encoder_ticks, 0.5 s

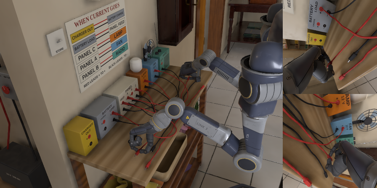R joints -9 6 17 110 -21 -71 -25, 474 -333 38, 3 -54 -84, 100 7 0, 1, tips 18 35 107, 19 57 108, 7 45 62, -10 43 56, -22 42 51. L joints -50 6 52 112 -28 -73 -20, 462 299 39, 2 55 -84, -100 5 1, 2, tips 18 -34 106, 18 -57 107, 6 -45 62, -10 -43 55, -22 -42 51. Torso joints 553. Base. Camera 61 919 757, 43 -74 -52, -88 -46 -7
1942,2121,2239,3294,1814,1238,1769,1,18,35,107,19,57,108,7,45,62,-10,43,56,-22,42,51,1473,2121,2643,3320,1730,1218,1820,2,18,-34,106,18,-57,107,6,-45,62,-10,-43,55,-22,-42,51,553,0,0,2048

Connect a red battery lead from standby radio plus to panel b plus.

1926,2089,2227,3328,1760,1229,1802,0,19,46,101,20,47,103,7,45,62,-10,43,55,-21,41,51,1636,2069,2430,3350,1698,1192,1881,0,19,-43,101,20,-48,102,6,-46,62,-10,-43,55,-22,-42,50,553,0,0,2048
